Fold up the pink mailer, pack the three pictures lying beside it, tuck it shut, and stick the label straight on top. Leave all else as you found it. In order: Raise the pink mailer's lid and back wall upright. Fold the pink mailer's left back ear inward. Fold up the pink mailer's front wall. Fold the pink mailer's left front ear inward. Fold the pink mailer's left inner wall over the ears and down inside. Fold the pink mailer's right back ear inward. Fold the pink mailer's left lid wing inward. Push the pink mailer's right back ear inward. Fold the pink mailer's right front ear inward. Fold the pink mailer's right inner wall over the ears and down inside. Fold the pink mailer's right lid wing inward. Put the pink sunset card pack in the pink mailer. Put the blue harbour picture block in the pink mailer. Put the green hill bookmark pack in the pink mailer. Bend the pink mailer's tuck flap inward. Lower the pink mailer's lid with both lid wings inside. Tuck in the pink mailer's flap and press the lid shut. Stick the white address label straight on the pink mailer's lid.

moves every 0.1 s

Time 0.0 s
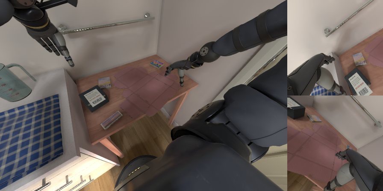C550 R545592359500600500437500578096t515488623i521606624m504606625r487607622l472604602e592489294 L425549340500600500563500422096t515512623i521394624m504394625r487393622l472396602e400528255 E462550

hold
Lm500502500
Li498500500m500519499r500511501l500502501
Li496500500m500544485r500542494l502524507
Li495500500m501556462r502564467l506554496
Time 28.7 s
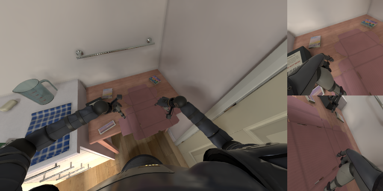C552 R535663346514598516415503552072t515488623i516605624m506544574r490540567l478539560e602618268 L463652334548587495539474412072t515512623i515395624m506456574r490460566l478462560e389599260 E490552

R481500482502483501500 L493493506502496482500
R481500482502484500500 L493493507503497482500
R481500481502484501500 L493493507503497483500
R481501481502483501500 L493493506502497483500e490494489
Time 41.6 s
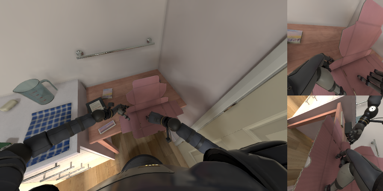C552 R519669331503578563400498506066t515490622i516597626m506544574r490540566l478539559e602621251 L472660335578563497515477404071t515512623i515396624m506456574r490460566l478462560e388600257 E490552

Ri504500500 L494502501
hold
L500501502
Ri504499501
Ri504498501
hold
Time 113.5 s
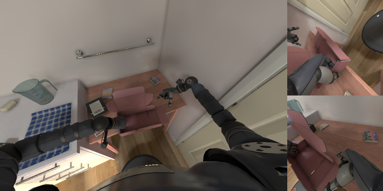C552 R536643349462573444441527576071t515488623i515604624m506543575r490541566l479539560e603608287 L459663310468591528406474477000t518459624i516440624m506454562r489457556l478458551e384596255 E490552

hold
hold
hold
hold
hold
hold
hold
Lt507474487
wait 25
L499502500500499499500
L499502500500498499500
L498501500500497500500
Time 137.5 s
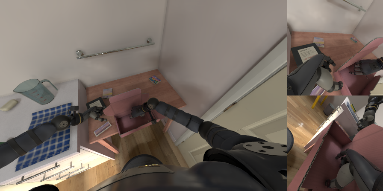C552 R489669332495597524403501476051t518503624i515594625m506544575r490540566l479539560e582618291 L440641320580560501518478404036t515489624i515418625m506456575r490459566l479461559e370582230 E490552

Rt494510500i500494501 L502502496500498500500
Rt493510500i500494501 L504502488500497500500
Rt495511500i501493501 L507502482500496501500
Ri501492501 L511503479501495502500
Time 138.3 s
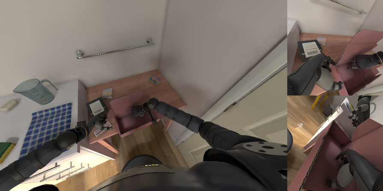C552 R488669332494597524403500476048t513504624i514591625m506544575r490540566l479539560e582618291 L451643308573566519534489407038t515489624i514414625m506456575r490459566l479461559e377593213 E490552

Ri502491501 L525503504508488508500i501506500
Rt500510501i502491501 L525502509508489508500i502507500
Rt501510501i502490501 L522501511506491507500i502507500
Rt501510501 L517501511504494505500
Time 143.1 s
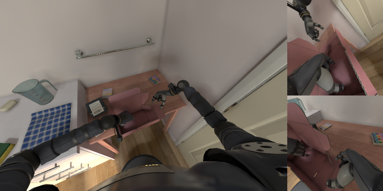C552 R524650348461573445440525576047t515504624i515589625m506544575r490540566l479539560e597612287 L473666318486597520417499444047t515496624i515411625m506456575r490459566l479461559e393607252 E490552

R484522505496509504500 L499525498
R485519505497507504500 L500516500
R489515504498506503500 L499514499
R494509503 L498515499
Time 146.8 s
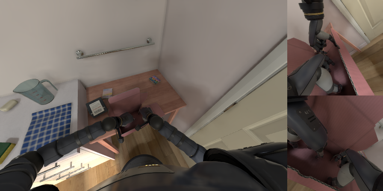C552 R499666330488598515458481588037t515511624i515583626m506544574r490540566l478539560e582630256 L474669319486597521417501444045t510495624i513413625m506456572r490459564l479461559e395610252 E490552

hold
hold
R500501501
hold
hold
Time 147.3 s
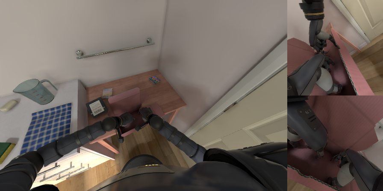C552 R499666330488598515457481588036t515511624i515581625m506544574r490540566l478539560e582630256 L473669319486597521417501444045t510495624i513413625m506456572r490459564l479461559e395610252 E490552

hold
hold
Ri500501500
R499502502
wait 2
R502499502496500503500
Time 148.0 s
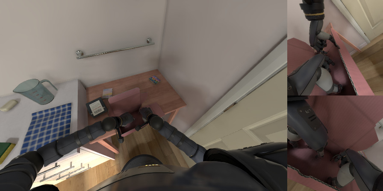C552 R499666330487598515458481589036t515511624i515582625m506544574r490540566l478539560e582630256 L473669319486597521417501444045t510495624i513413625m506456572r490459564l479461559e395610252 E490552

R507497502492499505500
R511495504489498506500
R513494504486498508500i501501500
R514494505485499509500
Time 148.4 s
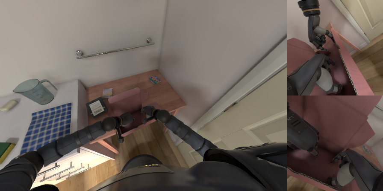C552 R504663330477597496457493590037t515511624i515582625m506544574r490540566l478539560e589627261 L473669319486597521417501444045t510495624i513413625m506456572r490459564l479461559e395610252 E490552

R514494507485499508500i500501500
R515494509484499508500
R516493510485499509500i499500500
R519490511488499511500
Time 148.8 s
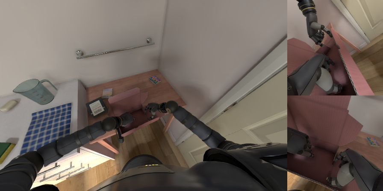C552 R511659333465590475456507589037t515511624i515583625m506544574r490540566l478539560e597621269 L474669319486597521417501444045t510495624i513413625m506456572r490459564l479461559e395610252 E490552

R522487511493499512500
R523483508502500511500
R522482503509502510500
R519486497513502509500
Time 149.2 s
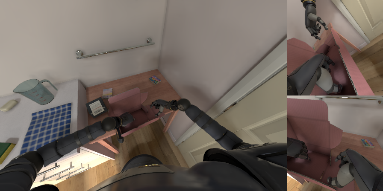C552 R520651336450584481456495590037t515511624i515583625m506544574r490540566l478539560e607615266 L473669319486597521417501444045t510495624i513413625m506456572r490459564l479461559e394610252 E490552

R515491492515501507500
R510495487516501506500
R507498484516501505500
R506500483516500503500
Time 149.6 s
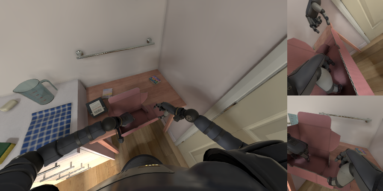C552 R525649330442582502459469586037t515511624i515583625m506544574r490540566l478539560e616609252 L473669319486597521417501444045t510495624i513413625m506456572r490459564l479461559e395610252 E490552

R505501485516499501500
R501505491513497496500
R496510496511495490500
R493511499509495487500
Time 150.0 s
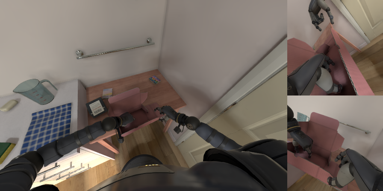C552 R525651326449585516451456575037t515511624i515583625m506544574r490540566l478539560e618607246 L473669319486597521417501444045t510495624i513413625m506456572r490459564l479461559e394610252 E490552

R493511499508495487500
R494510500507496489500
R495508501505497491500
R497505501503498495500
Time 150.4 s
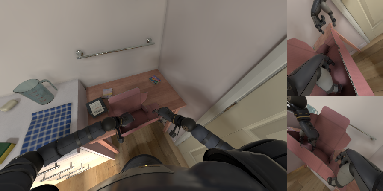C552 R524655326462590522440457568037t515511624i515583625m506544574r490540566l478539560e613612244 L473669319486597521417501444045t510495624i513413625m506456572r490459564l479461559e395610252 E490552

R499502502
hold
hold
R497501508499498500500
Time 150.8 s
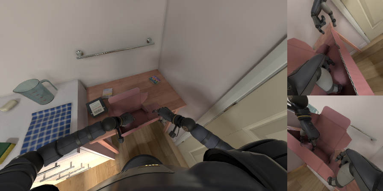C552 R524655326462590522440457567037t515511624i515583625m506544574r490540566l478539560e613612244 L473669319486597521417501444045t510495624i513413625m506456572r490459564l479461559e395610252 E490552

R493501515499496500500
R490500521
R487500524500498500500
R482500522
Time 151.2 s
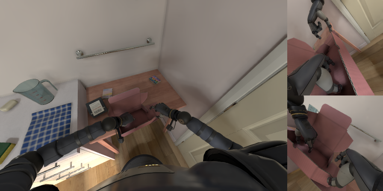C552 R519655334461590521437457565038t516510624i515583625m506544574r490540566l478539560e611614254 L473669319486597521417501444045t510495624i513413625m506456572r490459564l479461559e394610252 E490552

R479500519
R476500513501501499500
R473501508502502497500t499502500
R472501502503502496500
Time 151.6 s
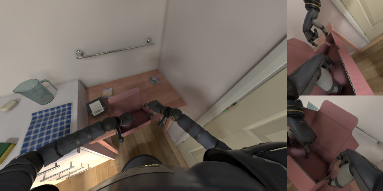C552 R508655339463590523437458565039t515510624i515583625m506544574r490540566l478539560e599622257 L473669319486597521417501444045t510495624i513413625m506456572r490459564l479461559e394610252 E490552

R473501496503502496500t499503500
R475501489503503496500t500503500
R478501485504503497500t501503500
R483501486503502498500
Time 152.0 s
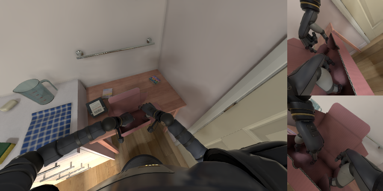C552 R498655333469590529437457565036t513512624i515583625m506544574r490540566l478539560e586629249 L474669319486597521417501444045t510495624i513413625m506456572r490459564l479461559e395610252 E490552

R488501488501501498500t502502500
R493501494
R498502499t502500500
R500502501500500500500
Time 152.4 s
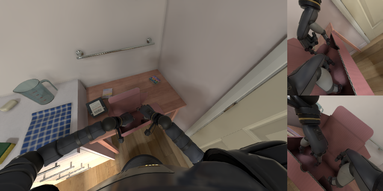C552 R496655330470591530437458565034t514514624i515583625m506544574r490540566l478539560e582630245 L474669319486597521417501444045t510495624i513413625m506456572r490459564l479461559e395610252 E490552

Rt502499501
R499502502t502498501
Rt502497500
hold
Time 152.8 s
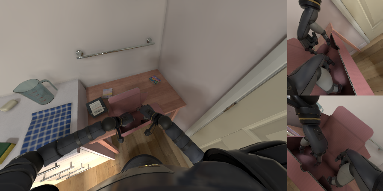C552 R496655330471591530436458565035t515513625i515583625m506544574r490540566l478539560e582630245 L473669319486597521417501444045t510495624i513413625m506456572r490459564l479461559e395610252 E490552

hold
Rt501497500
hold
R501502503t500497500
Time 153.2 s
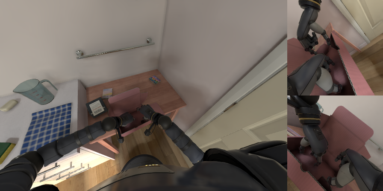C552 R496655330471591530436458565037t516512624i515583625m506544574r490540566l478539560e582630245 L474669319486597521417501444045t510495624i513413625m506456572r490459564l479461559e395610252 E490552

R507502511499499501500
R515502519498499503500
R527502522497499505500t499499500e530489520
R536501520497500506500
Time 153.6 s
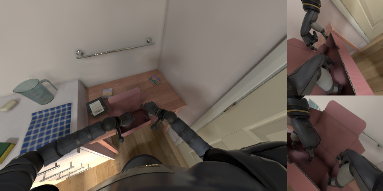C552 R505655337466590527438457565038t516510624i515583625m506544574r490540566l478539560e590627252 L474669319486597521417501444045t510495624i513413625m506456572r490459564l479461559e395610252 E490552

R539501511502505506500t499501500
R537501502507511506500
R534502497509514505500
R532502496510514505500t500501500
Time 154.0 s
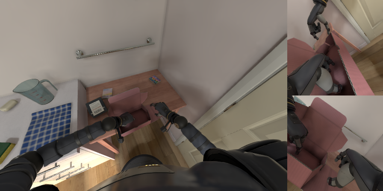C552 R519655339463584539451447569038t515511624i515583625m506544574r490540566l478539560e598623242 L473669319486597521417501444045t510495624i513413625m506456572r490459564l479461559e394610252 E490552

R530505495511514505500
R527507495512513505500
R522509494513512505500
R518510493513511505500
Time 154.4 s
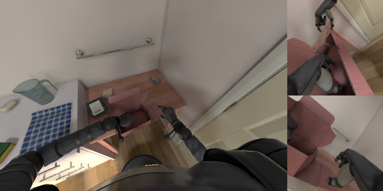C552 R533657337466570563472429564037t515511624i515583625m506544574r490540566l478539560e594622225 L473669319486597521417501444045t510495624i513413625m506456572r490459564l479461559e394610252 E490552

R516511492514510505500
R516512493514510505500
R515516495513510505500
R511519498511509504500
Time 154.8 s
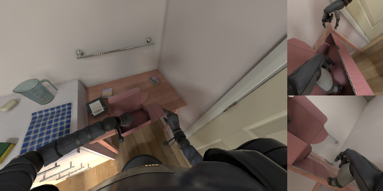C552 R540662334472553580487415552037t515511624i515582625m506544574r490540566l478539560e587622219 L473669319486597521417501444045t510495624i513413625m506456572r490459564l479461559e394610252 E490552

R502518506507505502500
R494515514
R493509516
R493503513499500500500
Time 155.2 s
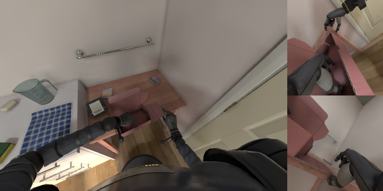C552 R539667338473549583489413548037t515511624i515582625m506544574r490540566l478539560e582626224 L474669319486597521417501444045t510495624i513413625m506456572r490459564l479461559e394610252 E490552

R496501508
hold
hold
hold
R498494502497499500500
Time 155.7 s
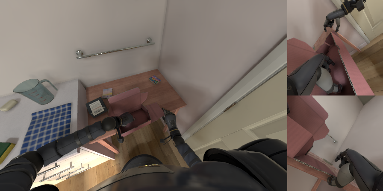C552 R538667340473549583489413549037t515511624i515582625m506544574r490540566l478539560e581627225 L473669319486597521417501444045t510495624i513413625m506456572r490459564l479461559e394610252 E490552

R497486503494499500500
R496480504492499500500
R495476505491498500500
R494474505489497500500
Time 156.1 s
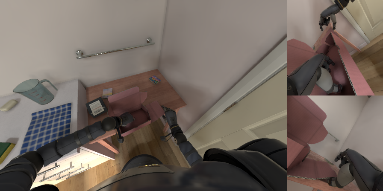C552 R537659340472558576488419558039t514509624i515582625m506544574r490540566l478539560e582625221 L473669319486597521417501444045t510495624i513413625m506456572r490459564l479461559e394610252 E490552

R493475504488497499500
R489478503486497499500t500504500
R487481503485497500500
R486483502484497500500t501506500
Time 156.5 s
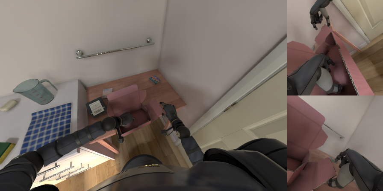C552 R533651340469571563484431571041t514508624i515582625m506544574r490540566l478539560e578626220 L473669319486597521417501444045t510495624i513413625m506456572r490459564l479461559e394610252 E490552

R485484501484496499500t502507500
R483487500484496498500t503507500e491507517
R481490500484495497500t504506500e500507524
R481493500484494497500t504505500e507507531
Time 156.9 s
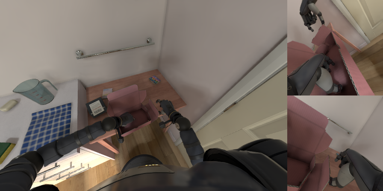C552 R525644339468586540477452585036t513512624i515582625m506544574r490540566l478539560e574629227 L473669319486597521417501444045t510495624i513413625m506456572r490459564l479461559e395610252 E490552

R481495499485494496500e510506534
R483497498487495496500t504502500e511504532
R487498499490496497500e506502526
R493499500494497499500t504499501
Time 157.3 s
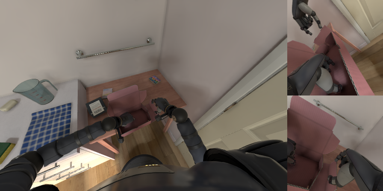C552 R519642337471594521468470590033t516516624i515582625m506544574r490540566l478539560e578631240 L473669319486597521417501444045t510495624i513413625m506456572r490459564l479461559e394610252 E490552

Rt499497500
R500502502t498496500
hold
hold
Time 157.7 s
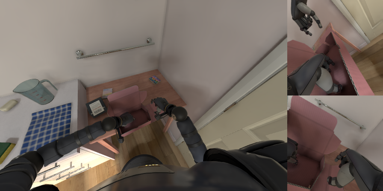C552 R518642337471594519467472590037t516512624i515582625m506544574r490540566l478539560e578631241 L474669319486597521417501444045t510495624i513413625m506456572r490459564l479461559e395610252 E490552

hold
Rt499499500i501501500m500500501
Rt499494501i502507501m499501512r500499505l501500501
Rt500486501i504513501m498509532r499501525l502497513
Rt500480499i505519499m498538546r497526550l499509538
Rt500482498m498559538r497554551l495541547
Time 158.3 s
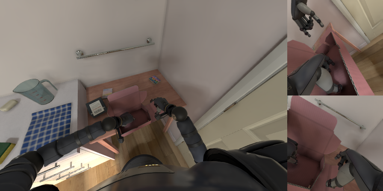C552 R518642337471594519467472590060t515499625i518595626m505552606r489541592l480536575e578631241 L473669319486597521417501444045t510495624i513413625m506456572r490459564l479461559e395610252 E490552

Rt500489498i503511498m499553520r498565530l491566529
Rm501527503r500539509l494557506
Rm501511500r501519498l498528495
Rm500504499r500508498l500507497
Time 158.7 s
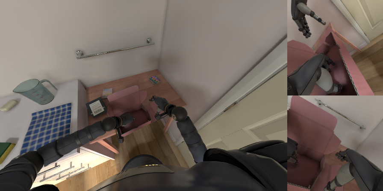C552 R518642337471594519467472590096t515488623i521606624m504603625r488601623l472601604e578631241 L473669319486597521417501444045t510495624i513413625m506456572r490459564l479461559e395610252 E490552

Rl500503498e493502498
R499501502l500503498e483504494
Rr500501500e477504492
Rl500501500
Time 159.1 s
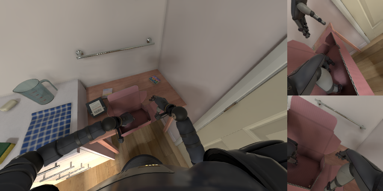C552 R518642337471594519467472590096t515488623i521606624m504606625r487607621l472604602e572632239 L473669319486597521417501444045t510495624i513413625m506456572r490459564l479461559e394610252 E490552

Rl500499501e492501497
Rl500500501
hold
hold
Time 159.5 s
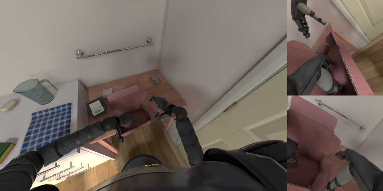C552 R518642337471594519467472590096t515488623i521606624m504606625r487607622l472603603e570632238 L473669319486597521417501444045t510495624i513413625m506456572r490459564l479461559e394610252 E490552

R500502502501496499500e517498506
R501502502502491498500l500502499
R503503503503487497500
R504503504504485496500
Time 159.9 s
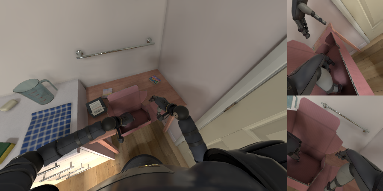C552 R519643337472594518455470584096t515488623i521606624m504606625r487607622l472604603e580631242 L473669319486597521417501444045t510495624i513413625m506456572r490459564l479461559e394610252 E490552

R504503504504484496500
R503504503504483496500
R503504503504483496500
R504504503504484496500
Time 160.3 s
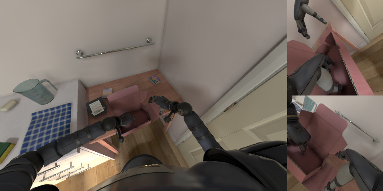C552 R521644337473595518434469568096t515488623i521606624m504606625r487607622l472605602e594625251 L473669319486597521417501444045t510495624i513413625m506456572r490459564l479461559e394610252 E490552

R503504503504484497500
R503504503504483497500
R504503503504483496500
R504503503504484496500
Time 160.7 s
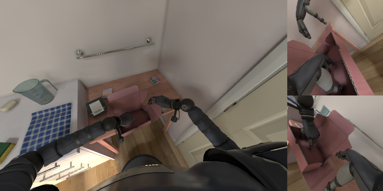C552 R523645338474595518417469546096t515488623i521606624m504606625r487607622l472605602e604619259 L473669319486597521417501444045t510495624i513413625m506456572r490459564l479461559e394610252 E490552

R504503503504484496500
R504503503504484496500
R503504503504483496500
R503504503504483496500
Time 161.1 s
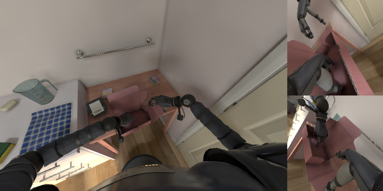C552 R525646338475595518406472521096t515488623i521606624m504606625r487607622l472605602e608614267 L473669319486597521417501444045t510495624i513413625m506456572r490459564l479461559e394610252 E490552

R503504504504484496500
R504504503504484496500
R504503503504483496500
R503504503504483496500
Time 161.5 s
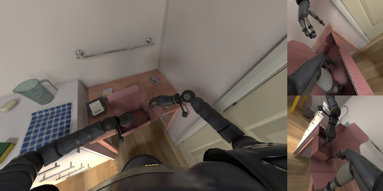C552 R527648339476595518403477495096t515488623i521606624m504606625r487607622l472605602e609611273 L473669319486597521417501444045t510495624i513413625m506456572r490459564l479461559e394610252 E490552

R503507503504484496500
R502511504503485496500
R499518505502490498500
R497524505501496499500
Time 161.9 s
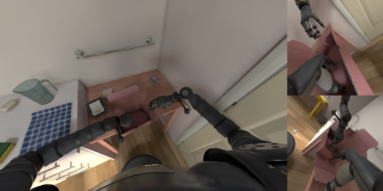C552 R528652340477595519405482473096t515488623i521606624m504606625r487607622l472605602e606611278 L473669319486597521417501444045t510495624i513413625m506456572r490459564l479461559e394610252 E490552

R496526505
R495523504500500497500
R491513500502500491500
R487503497503500486500
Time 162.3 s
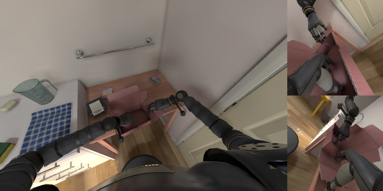C552 R525661341483597520405489472096t515487623i521606624m504606625r487607622l472605602e602613279 L473669319486597521417501444045t510495624i513413625m506456572r490459564l479461559e394610252 E490552

R487498496503501487500
R489497497503501490500
R493499499502500494500
Rt501504501
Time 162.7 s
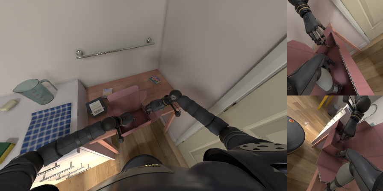C552 R522660339498597525404506472096t515485622i521606624m504606625r487607622l472605602e601613283 L473669319486597521417501444045t510495624i513413625m506456572r490459564l479461559e394610252 E490552

hold
Rm499500501
Rt501503501
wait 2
Rt500503501
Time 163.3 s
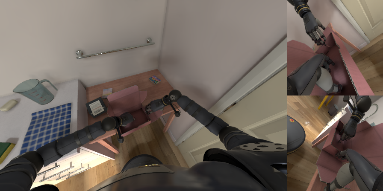C552 R522660339498597525404506472096t515487623i521606624m504606626r487607622l472605602e600613283 L473669319486597521417501444045t510495624i513413625m506456572r490459564l479461559e394610252 E490552

R497500501499500498500t500507502i500493501m499493499r500493500l500495503
R495497501498500493500t500506502i500488502m500488500r500488500l500491505
R493494502498500489500i500486501r500489500
R491494502498501489500i500488500m500488500r500489500l501490504
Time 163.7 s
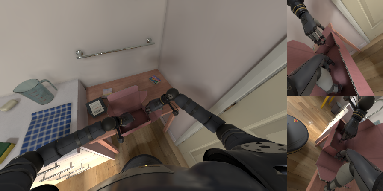C552 R521658339508597524405514472090t516490624i521595626m504596626r487596622l472597606e598613287 L473669319486597521417501444045t510495624i513413625m506456572r490459564l479461559e394610252 E490552

R491494502498501489500t499518503i500496501m500499500r500497500l500497501
R492495502498501489500t500537503i499490502m500496500
R492497501499501490500t501554497i499482501m500493500
R492498501500500492500
